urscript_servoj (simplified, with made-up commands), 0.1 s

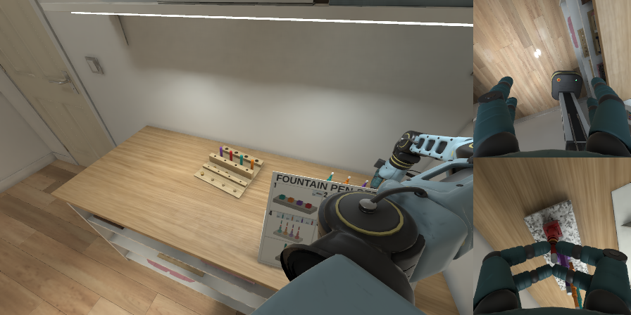R joints 73 121 -114 62 -58 61 15, 37 -748 87, 5 0 -100, -8 100 0, 5, tips 19 -9 109, 19 12 109, -19 7 108, -19 -7 108. L joints 116 42 -101 86 -71 98 -47, 508 213 341, 0 0 -100, 0 -100 0, 112, tips 19 66 131, 19 -66 131, -19 -66 131, -19 66 131. Torso joints 726. Base. Head -46 41. Camera 110 -62 634, 52 -54 -66, -72 -70 0
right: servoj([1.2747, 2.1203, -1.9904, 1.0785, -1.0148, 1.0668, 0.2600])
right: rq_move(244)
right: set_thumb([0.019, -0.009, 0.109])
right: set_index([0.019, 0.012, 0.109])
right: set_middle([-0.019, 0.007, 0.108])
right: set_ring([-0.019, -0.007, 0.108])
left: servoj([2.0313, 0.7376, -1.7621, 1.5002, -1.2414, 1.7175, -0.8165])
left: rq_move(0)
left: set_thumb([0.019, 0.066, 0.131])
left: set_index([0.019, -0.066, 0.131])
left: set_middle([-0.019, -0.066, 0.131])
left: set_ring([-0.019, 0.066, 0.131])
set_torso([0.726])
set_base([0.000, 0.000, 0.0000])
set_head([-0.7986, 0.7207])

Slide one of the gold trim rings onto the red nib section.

right: servoj([1.2767, 2.1198, -1.9922, 1.0769, -1.0137, 1.0668, 0.2584])
right: rq_move(255)
right: set_thumb([0.019, -0.007, 0.108])
right: set_index([0.019, 0.010, 0.108])
right: set_middle([-0.019, 0.005, 0.108])
right: set_ring([-0.019, -0.005, 0.107])
left: servoj([2.0312, 0.7369, -1.7622, 1.4991, -1.2414, 1.7177, -0.8167])
set_base([0.000, 0.000, -0.0003])
set_head([-0.7972, 0.7205])
